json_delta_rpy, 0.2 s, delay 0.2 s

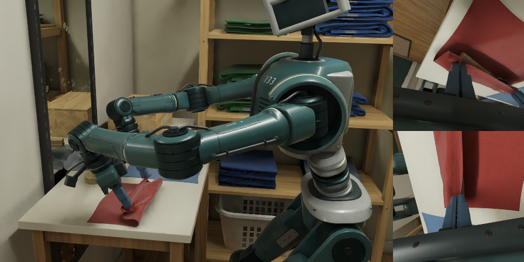R 470 11 49, -40 17 -90, 92 12 -38, 0. L 472 198 50, -40 -20 -89, 36 -93 5, 2. Base. Camera 191 1116 542, 11 -95 -30, -99 -12 2

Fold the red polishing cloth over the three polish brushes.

{"right": {"position": {"x": 0.1, "y": -0.3, "z": 1.0}, "rotation": {"roll": 1.9, "pitch": 0.3, "yaw": -7.0}}, "left": {"position": {"x": 0.5, "y": -0.1, "z": 1.4}, "rotation": {"roll": -1.7, "pitch": 0.3, "yaw": 7.3}, "grip": 0.00}}
